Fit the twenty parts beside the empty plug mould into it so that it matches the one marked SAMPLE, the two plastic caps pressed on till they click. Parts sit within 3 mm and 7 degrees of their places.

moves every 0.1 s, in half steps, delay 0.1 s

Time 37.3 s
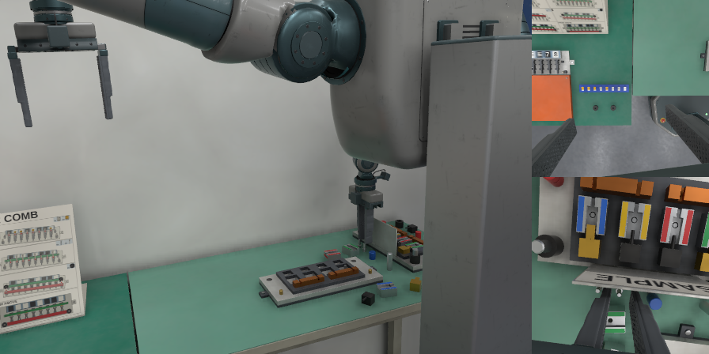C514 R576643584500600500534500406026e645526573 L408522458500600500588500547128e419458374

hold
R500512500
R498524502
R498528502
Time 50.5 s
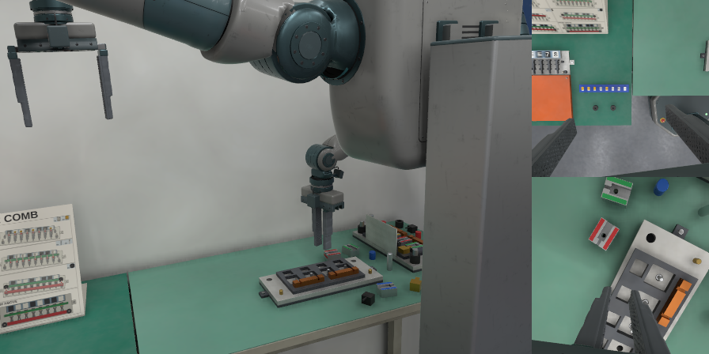C514 R539631554500600501564501424026e611529576 L408521458500600500588500547128e419458374

R575496629502442500500
R575498629502440500500
R575498629502440500500
R577500629504440500500
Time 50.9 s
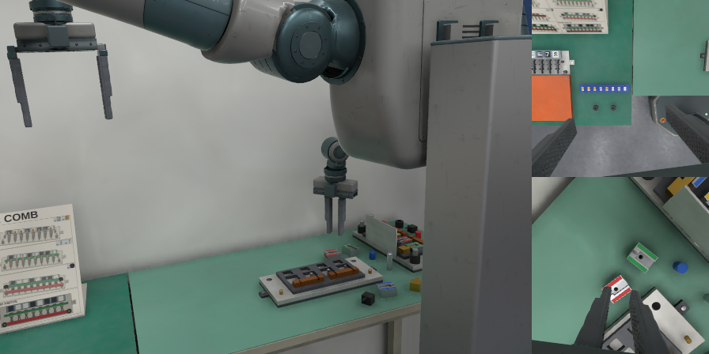C514 R552631577499600502587502451026e624519579 L408522458500600500588500547128e419458374

R577498631504442500500
R577500631504442498500
R577500631504442498500
R575506629504442498500
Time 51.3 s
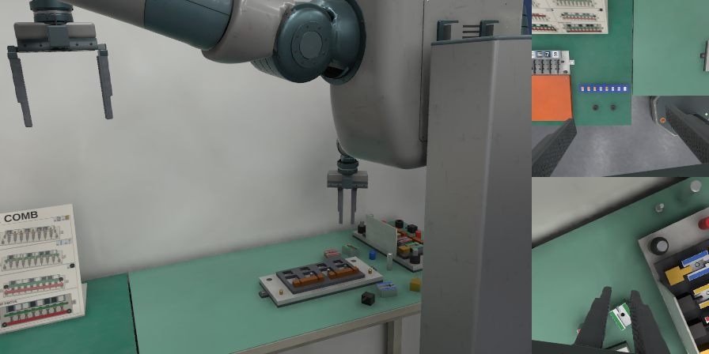C514 R567631602499600503599502488026e634514579 L408521458500600500588500547128e419458373

R575512629504444498500
R569526619504446498500
R562538606504450498500
R545548576504460498500
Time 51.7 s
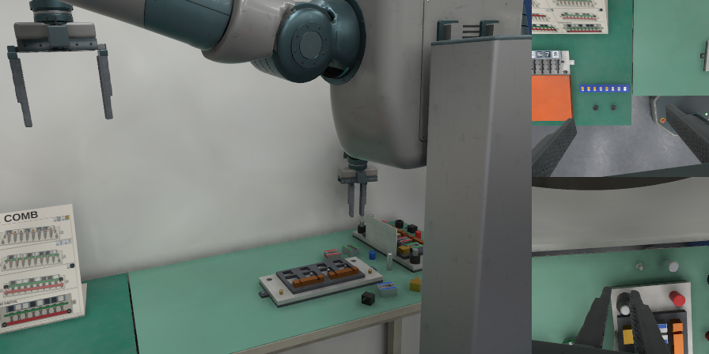C514 R579635624498600503598501521026e635518578 L408521458500600500588500547128e419458373

R528550543504470500500
R513538519502482500500
hold
hold
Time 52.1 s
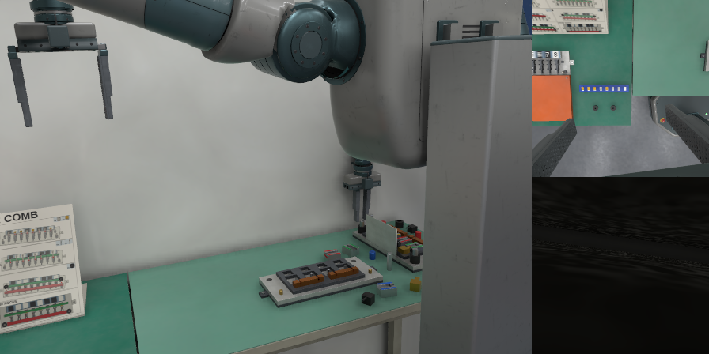C514 R583642630498600504594501534026e632524577 L408521458500600500588500547128e419458373

R502500498
hold
hold
R502508498
R500520498
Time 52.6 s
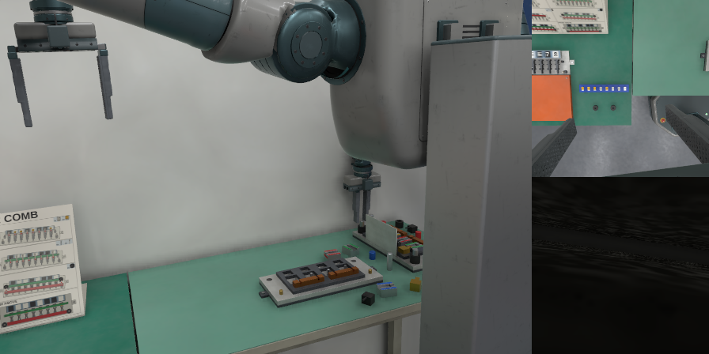C514 R583643630498600504594500534026e631525577 L408521458500600500588500547128e419458374

R500526498
R500524498
hold
R502506498502500500473
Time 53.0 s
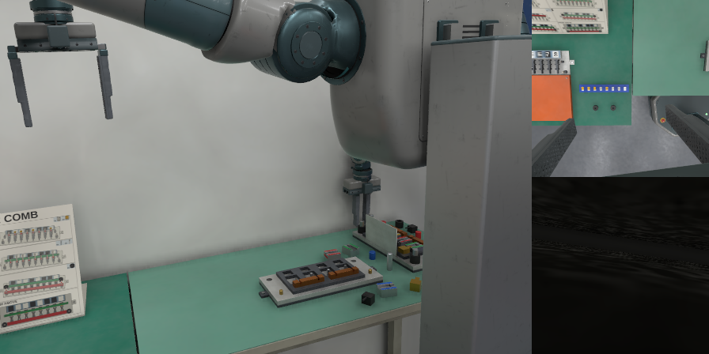C514 R582647630498600504594500534026e629528576 L408521458500600500588500547128e419458374

R502500500
hold
hold
hold
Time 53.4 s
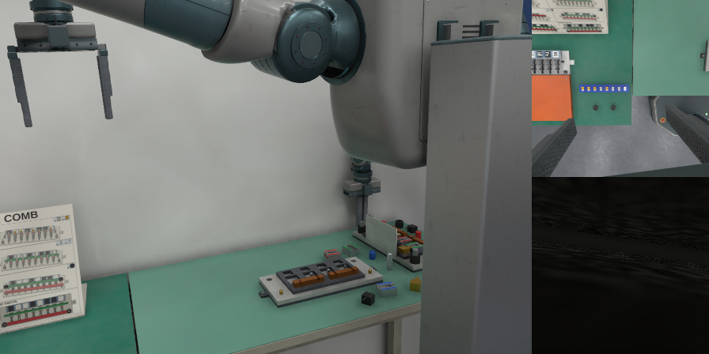C514 R582647630498600505594500534006e629528576 L408521458500600500588500547128e419458373

R500478496500504500500
R498452492500510500500e512460512
R485424473498520500500
R468410447498532500500
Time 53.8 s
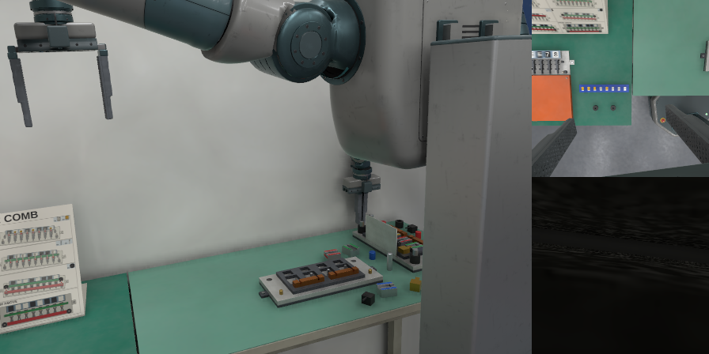C514 R581641629498600505596500529006e631522577 L408521458500600500588500547128e419458373

R451416418498540500500
R436432395498544500500
R427456381496546500500
R421474375496550502500
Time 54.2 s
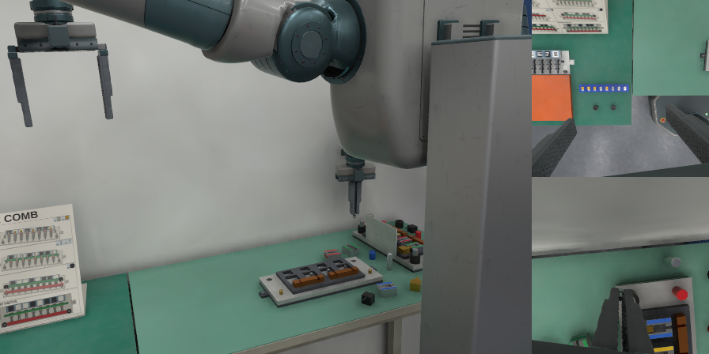C514 R571629613500600505600500504006e634512580 L408521458500600500588500547128e419458374

R419488373496550502500
R421496373498552500500
R421500371498552500500e436516504
R419500373500554500500
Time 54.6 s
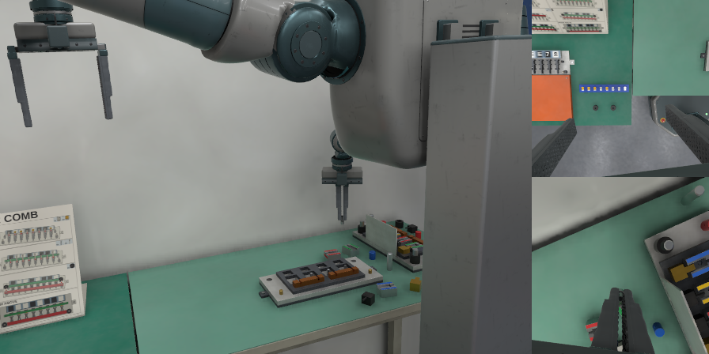C514 R556627591501600504596500473006e626513580 L408522458500600500588500547128e419458374

R419498373500554500500
R419498373498554500500
R421500373498552502500
R421500373500552502500
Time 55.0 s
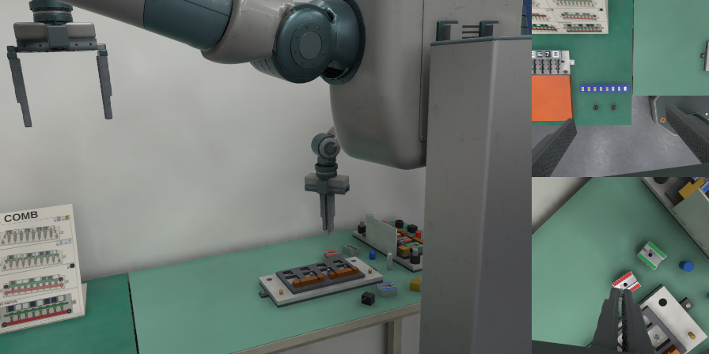C514 R541627569502600503582500443006e613518580 L408522458500600500588500547128e419458374

R421500373500552500500e405542478
R421502373500552500500e397544472
R421510375500550500500
R421518377500548500500
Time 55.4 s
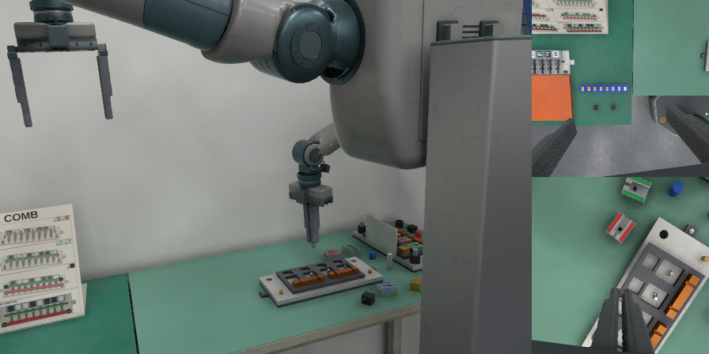C514 R527628547504600503561500421006e596526575 L408522458500600500588500547128e419458374

R428534387500546500500
R438550402502544502500
R459560430502534502500
R477558461502522502500
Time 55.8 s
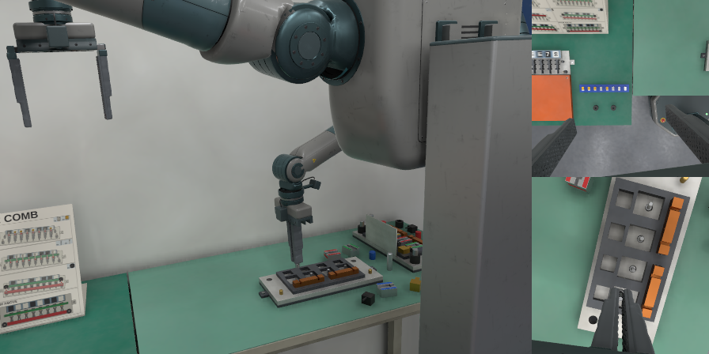C514 R516635531505600502540500409006e584535568 L408522458500600500588500547128e419458374

R493540486
R500522496
hold
hold
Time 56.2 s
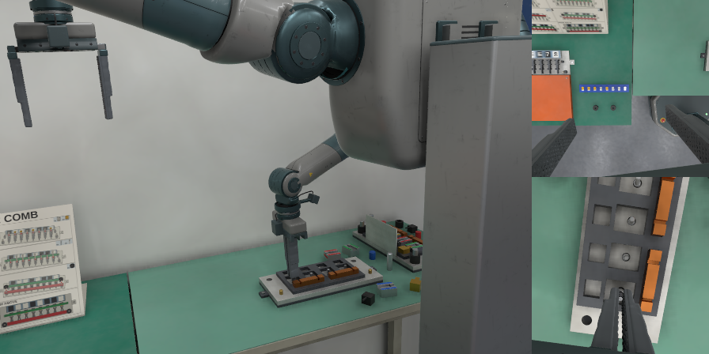C514 R514642527504600502534501406006e580542563 L408521458500600500588500547128e419457374

hold
hold
R504498498
R504500500
R504504500
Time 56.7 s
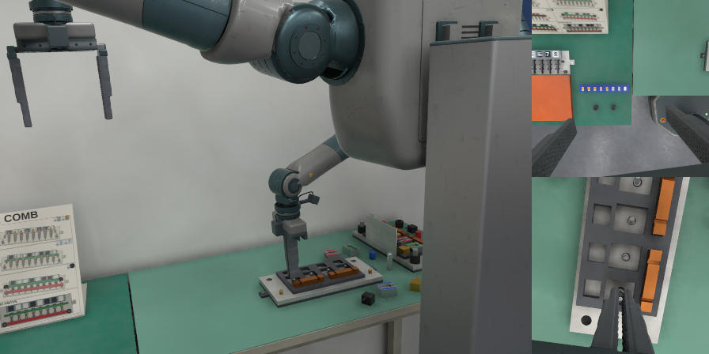C514 R513642527504600502534501406006e580542563 L408522458500600500588500547128e419458374

R504508500
R504512498
R502512498
R502512498
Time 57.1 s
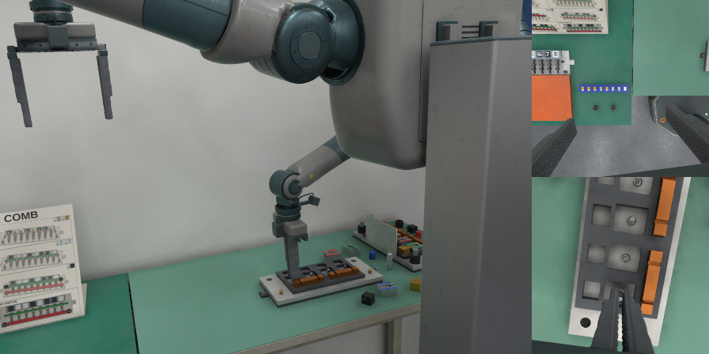C514 R514643527504600502534501406006e581543563 L408522458500600500588500547128e419458374

R502510500
R502506500
hold
hold
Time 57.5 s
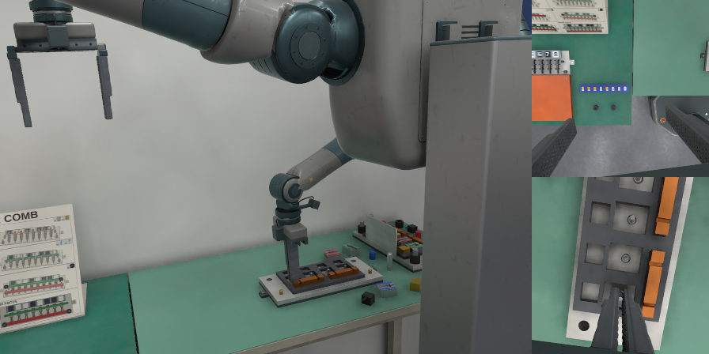C514 R514645527504600502534501406006e581544562 L408522458500600500588500547128e419458374

R502500498500500500510
R502500498500500500507
hold
hold
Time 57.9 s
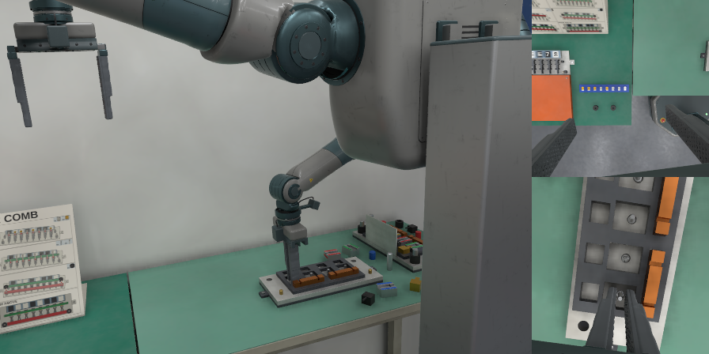C514 R514646527504600502534501406013e580545562 L408522458500600500588500547128e419458374

R504496500
R504478500
R504452502
R515424519500502500500
R532408541500504502500
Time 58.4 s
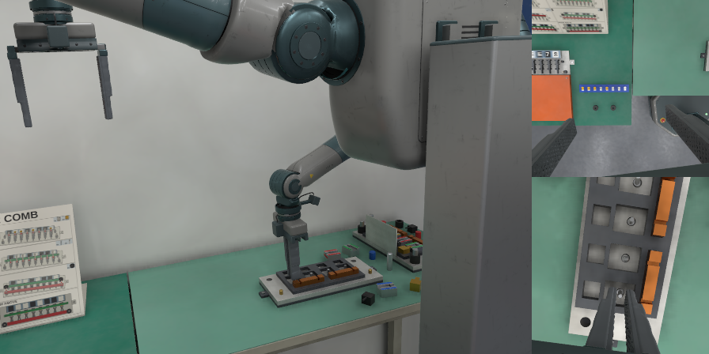C514 R514641528504600502534501406013e581543563 L408522458500600500588500547128e419458374

R557416572498506502500e572434557
R576438597498508502540e596436556
R590464616498508502540
R593482622498508502540
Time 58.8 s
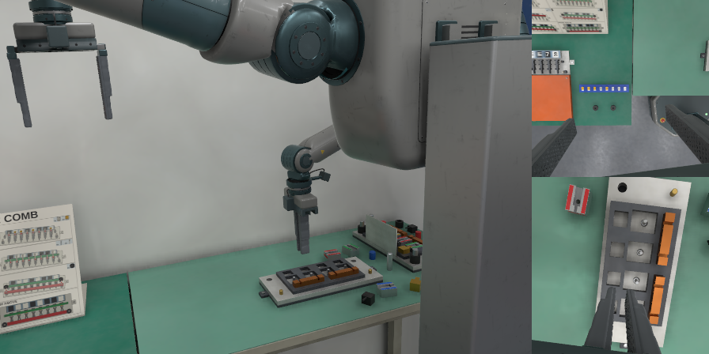C514 R526627543503600501530501405045e598530574 L408521458500600500588500547128e419457374

R593502622498508502511
R591520620498508502500
R582546607500506502500
R569570589500506502500
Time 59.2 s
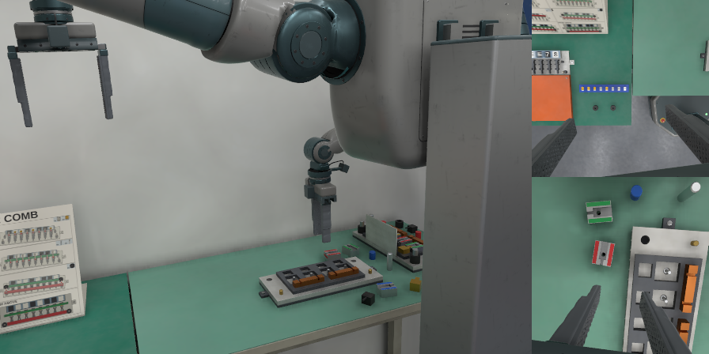C514 R540629562502600500526500403056e613527577 L408521458500600500588500547128e419458374

R548578558
R529572531500504502500e508532488
R512550512e496522492
hold
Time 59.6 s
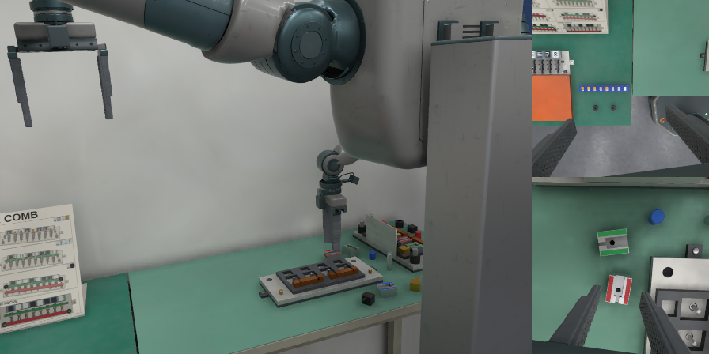C514 R547642572501600499523499403056e621531575 L408522458500600500588500547128e419458374

R502508500
hold
hold
R502510500
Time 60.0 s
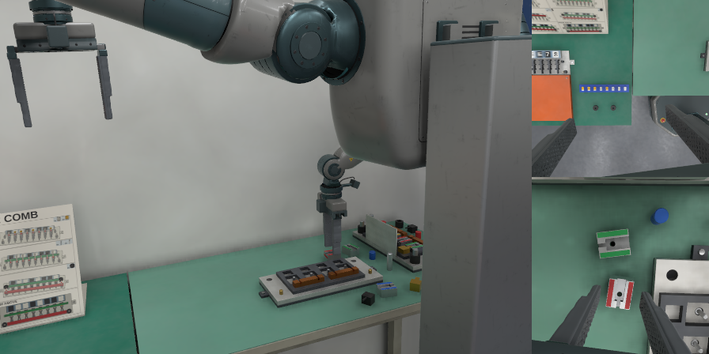C514 R548644572500600500523500403056e620532575 L408521458500600500588500547128e419458374

R502522500
R502526500
R502520500
R502512500
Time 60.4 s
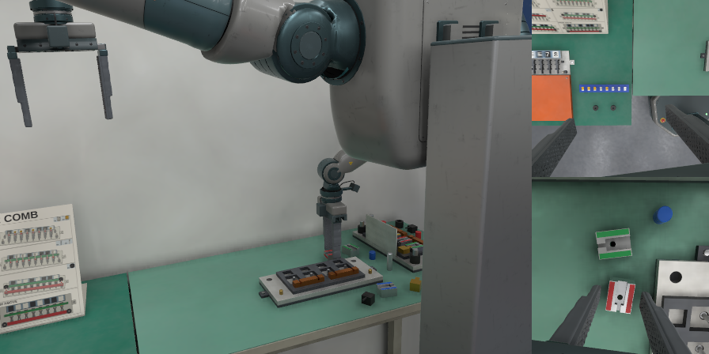C514 R547648572500600500523500403056e620534574 L408522458500600500588500547128e419458374

R502504500500500500460
R502500500500500500460
R502498500500500500461
R502498500
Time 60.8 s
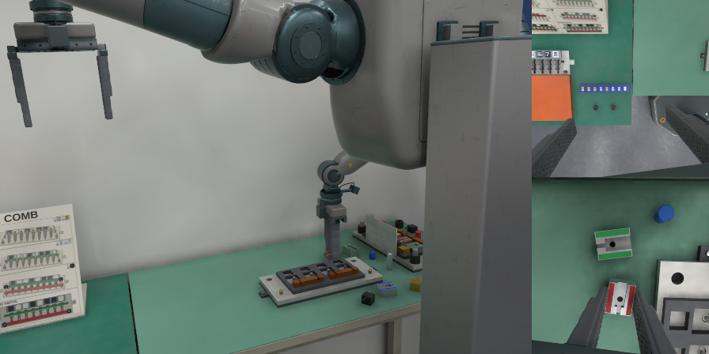C514 R547649572501600499523499403036e619535574 L408522458500600500588500547128e419458374

R502496498
R500476496502492500500
R498454490502482500500
R491438476500462502500
R484438459500442500500
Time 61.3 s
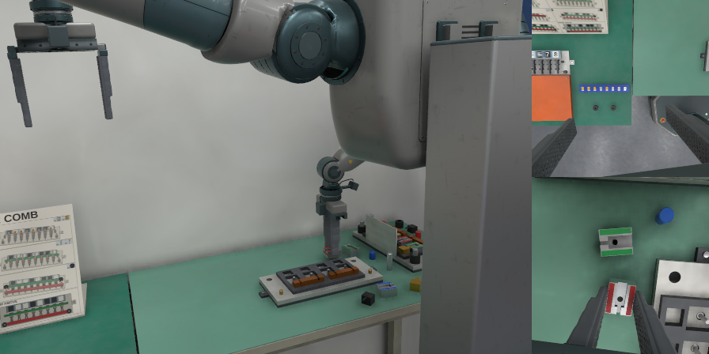C514 R547644572500600500530500405036e619533574 L408522458500600500588500547128e419458374

R474446445500426500500
R469460433500418500500e452470510
R467474429498414500500e444478506
R463484427498412500500e436480504
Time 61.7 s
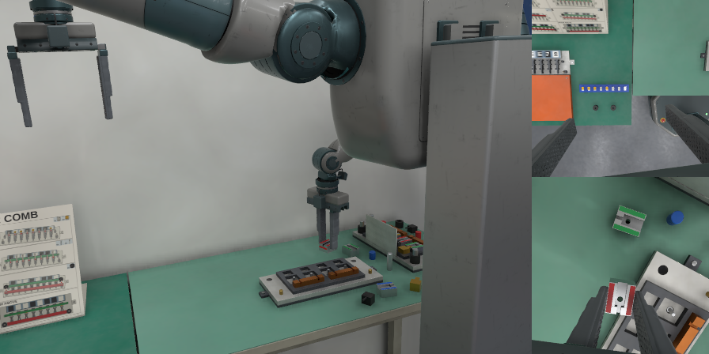C514 R541636560500600501573501432036e613526577 L408522458500600500588500547128e419458374

R465490425500410500500
R465494423500410500500
R465496423500412500500
R463498423500416500500
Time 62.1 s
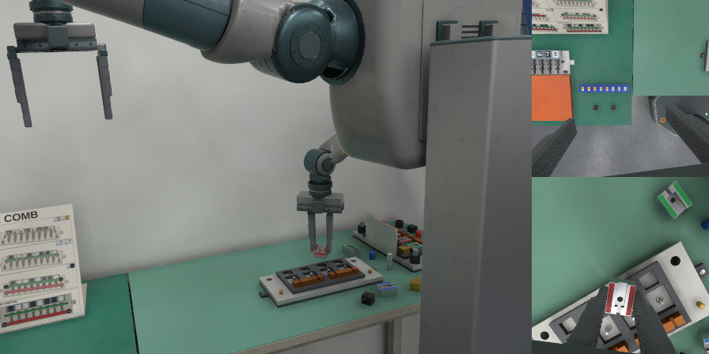C514 R535635549500600500596500473036e605525577 L408522458500600500588500547128e419458374

R463500425500418500500
R465504427500424500500
R474512443500442500500
R483518461500460500500
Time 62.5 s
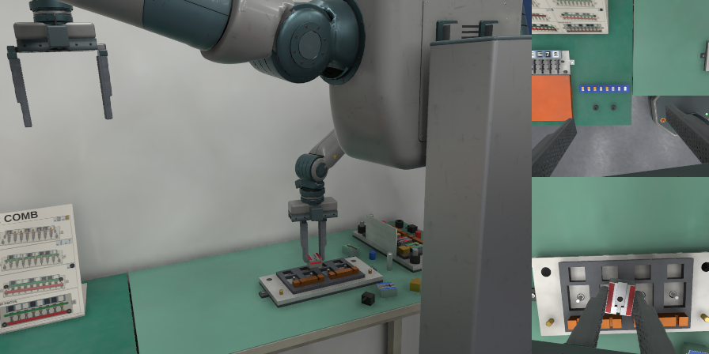C514 R528636535500600501597500525036e589524574 L408522458500600500588500547128e419458374

R493514480
hold
hold
hold
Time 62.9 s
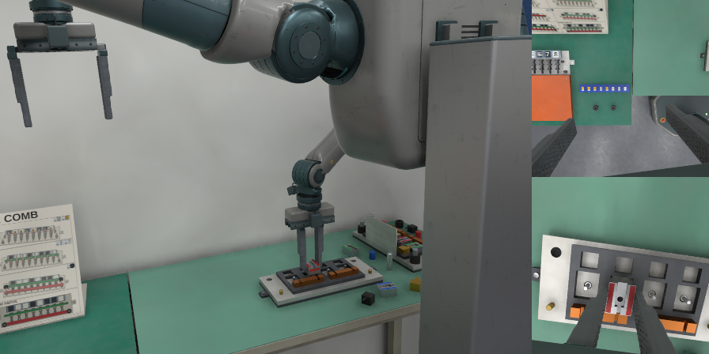C514 R526638533500600500594500534036e586526573 L408521458500600500588500547128e419458374

R502498498500500500500
hold
R502500498500498500500
R502502500e492498498
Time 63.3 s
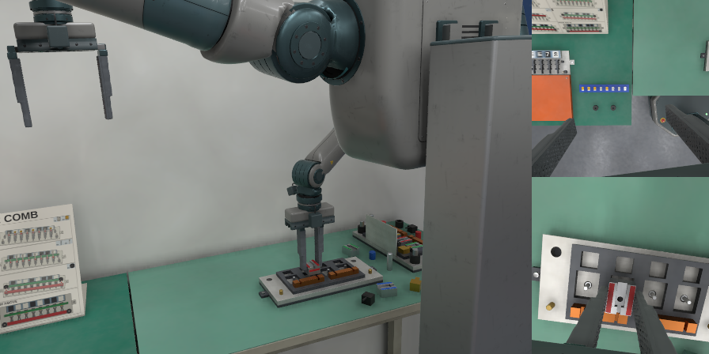C514 R526638532500600500594500534036e586526573 L408522458500600500588500547128e419458374

R502506500e492500498
R502508500
R502510500
R502510498
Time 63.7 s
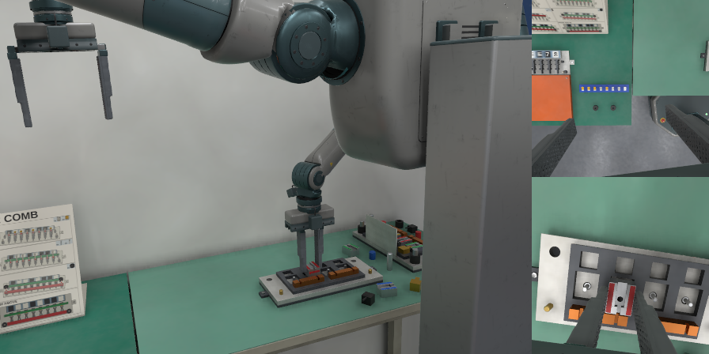C514 R526640532500600500594500535036e585526573 L408522458500600500588500547128e419458374

R502510498
R504512498
R504512500
R502512500
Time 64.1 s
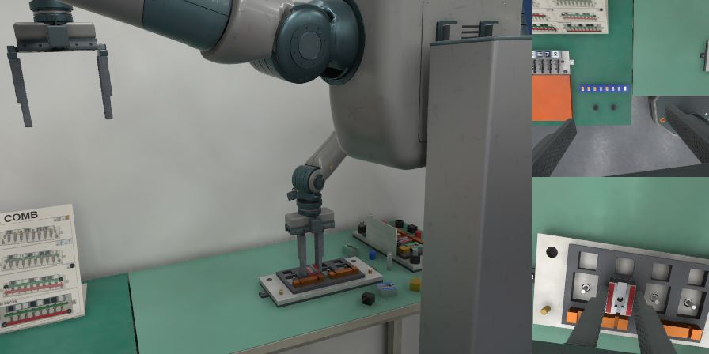C514 R526643533500600500594500534036e585528572 L408522458500600500588500547128e419458374

hold
hold
R502498498500500502510
R502500498500500502506
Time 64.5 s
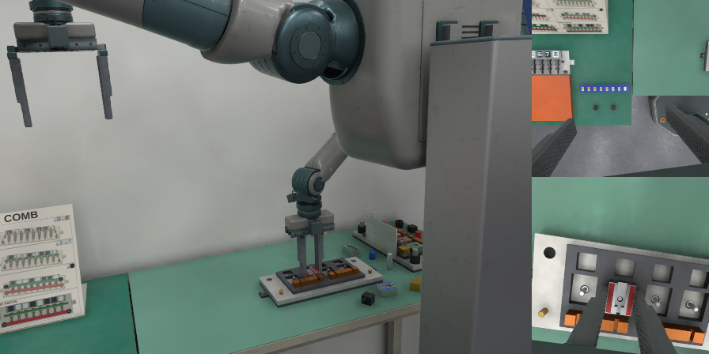C514 R526644533500600500594500534036e585529571 L408521458500600500588500547128e419458374

hold
R506488498
R508468498500498500500
R526456491500482500500
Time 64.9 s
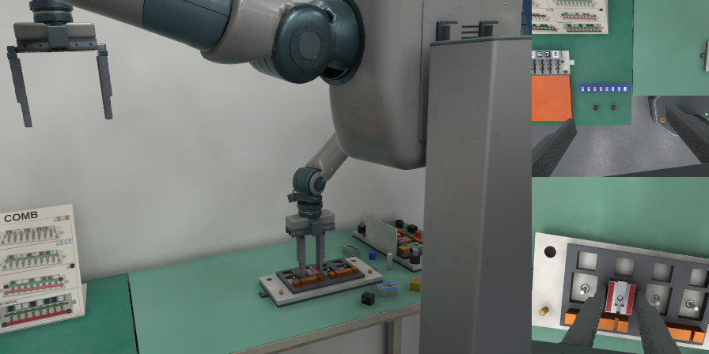C514 R527643532499600500594500535042e586529572 L408522458500600500588500547128e419458374

R555458482500458500500
R583468471500436500500e539474520
R603480464500422498514e557492518
R614488460500416498500e580518511
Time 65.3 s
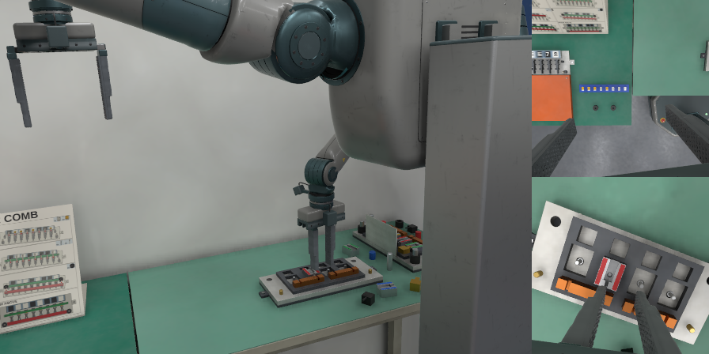C514 R536636529499600500581500558042e590523575 L408522458500600500588500547128e419458374

R618496458500412500500e598536506
R618500456500412500500e608548498
R616506458500412500500e612552490
R612514460500414500500e615556480
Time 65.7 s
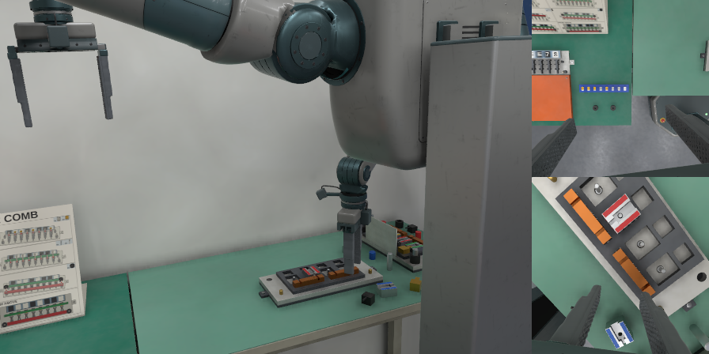C514 R559636521499600500534500594056e611530576 L408521458500600500588500547128e419458374

R606526462500418500500e611558472
R583536469500432498500e583550473
R555542480502452498500
R526536491502472500500
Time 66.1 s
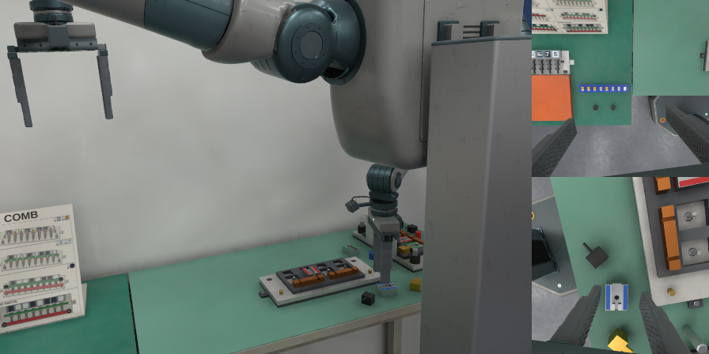C514 R574641515500600500492500600056e627539571 L408521458500600500588500547128e419458374

hold
hold
hold
hold
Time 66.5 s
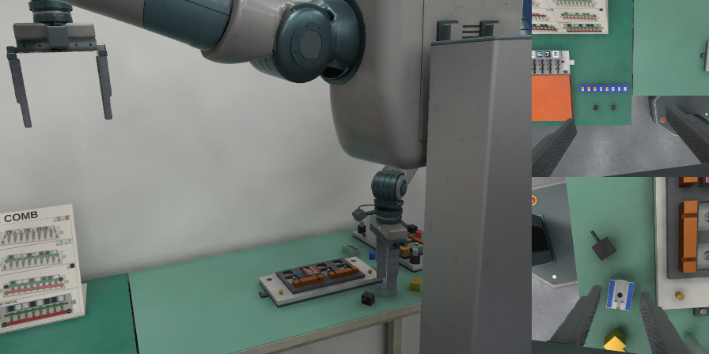C514 R574644515499600501486499599056e627540571 L408522458500600500588500547128e419458374

R506512500
R506522500
R504526500500498500500
R502520498
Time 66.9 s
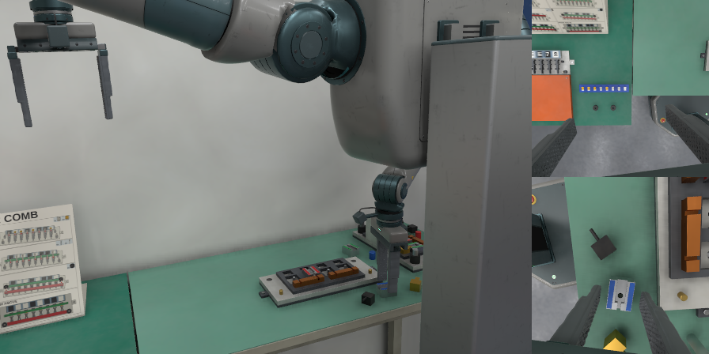C514 R575647515499600500486500599056e627542570 L408521458500600500588500547128e419458374

R502512500
R502504498500500500460
R502500498500500500460
R502500498500500500460
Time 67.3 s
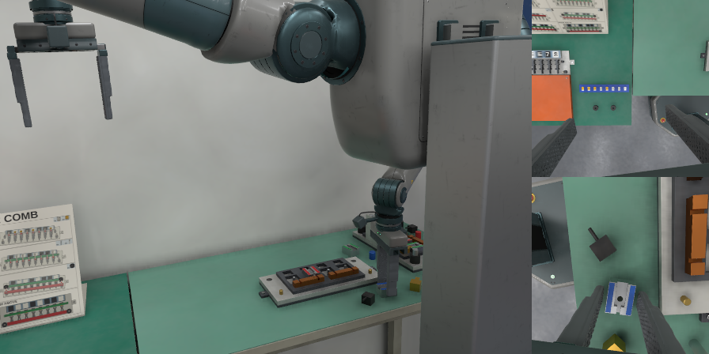C514 R575649515500600501486499599035e627542569 L408522458500600500588500547128e419458374

R502500498500500500490
R502496500500502500490
R502478502500506500490
R498456506500514500500
R487438516500534500500
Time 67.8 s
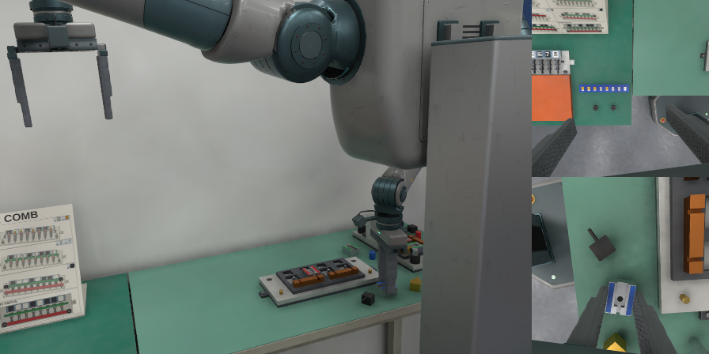C514 R575647515500600500488500599036e627542570 L408522458500600500588500547128e419458374

R477434527500556500500
R466446541500572500500
R458460550500580502500
R452476556500584502500
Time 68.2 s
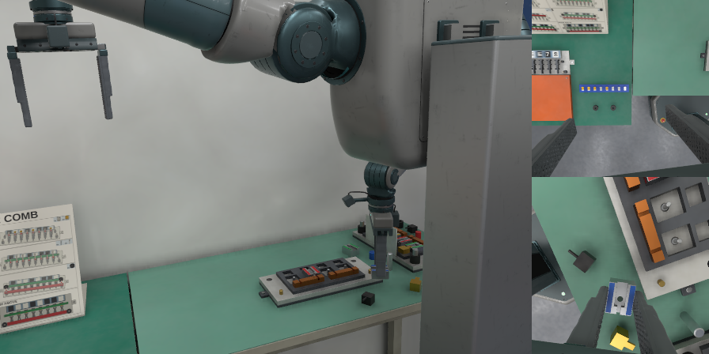C514 R570637521500600500522500598036e630539571 L408521458500600500588500547128e419458374

R450486560500586502500
R450492562500586500500
R450496562500586500500
R448500560500582500500
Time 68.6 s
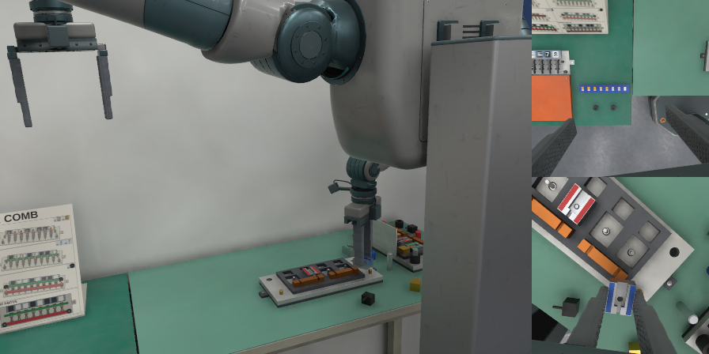C514 R560635533500600500572500569036e631540570 L408522458500600500588500547128e419458374

R452504558502576502500
R462512545502558502500
R477518529502538502500
R489516514
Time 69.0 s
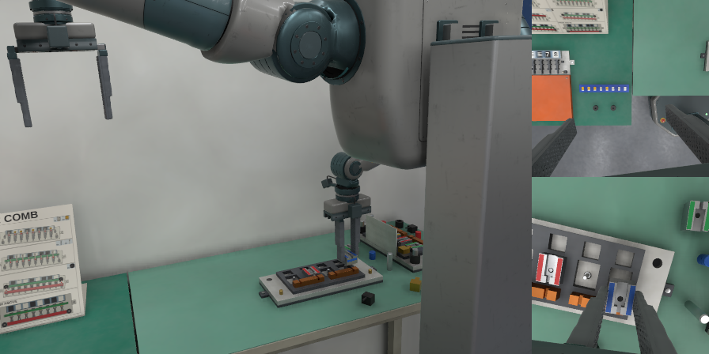C514 R553637541500600500593500537036e629543569 L408522458500600500588500547128e419458374

R498506506500508500500
R502500500500502500500
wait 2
R502500498
R500502498
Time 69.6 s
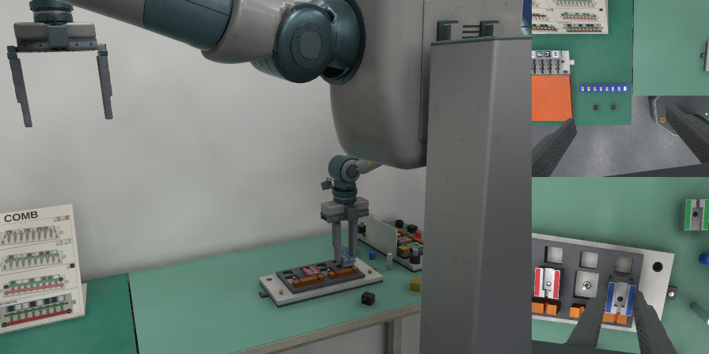C514 R552638542500600500594500534036e628544568 L408522458500600500588500547128e419458374

R500504498
R500506498
R502510498
R502512498
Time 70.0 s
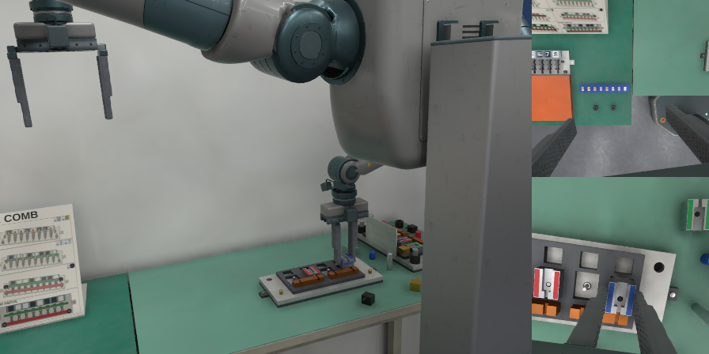C514 R552639542500600500594500534036e628545568 L408522458500600500588500547128e419458374

R502512498
R502510500
R502510500
R502510500
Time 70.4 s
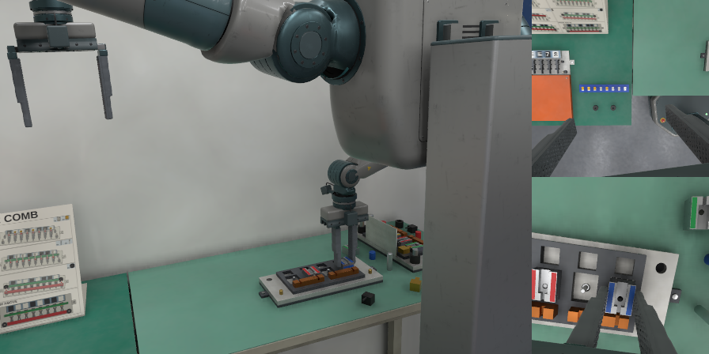C514 R552642542500600500594500534036e628546567 L408522458500600500588500547128e419458374

R502508498
hold
hold
R502498500500500500510
